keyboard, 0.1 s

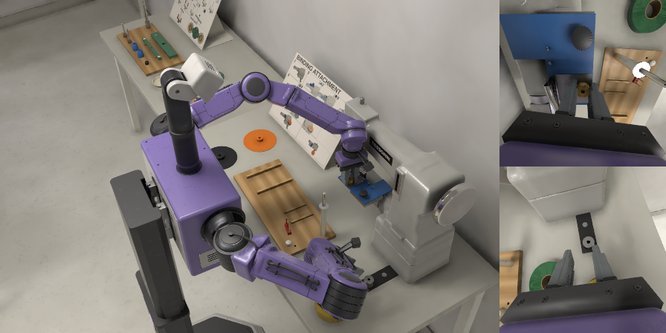R 232 1510 1069, 57 77 30, 46 0 -89, 34. L 246 1416 1360, 0 100 0, -95 0 -31, 23. Base. Camera 1627, -4 70 71, 100 6 0

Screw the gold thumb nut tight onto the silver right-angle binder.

L> e13 x23
